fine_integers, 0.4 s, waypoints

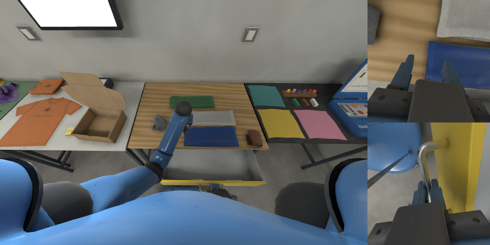R 173 -171 697, 21 0 -98, 98 0 21, 12. L 520 -3 905, 24 -1 -97, -7 -100 0, 56. Base. Head 0 56. Camera 102 0 1552, 56 0 -83, 0 -100 0
17316,-17059,69676,21131,21061,2243,1189,51988,-270,90532,31133,-1118,3720,5561,0,0,0,7,9774

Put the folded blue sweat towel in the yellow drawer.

17096,-17187,69766,21175,21100,2164,3189,51942,-270,90571,31134,-1118,3728,5561,-1,9,1,14,9770
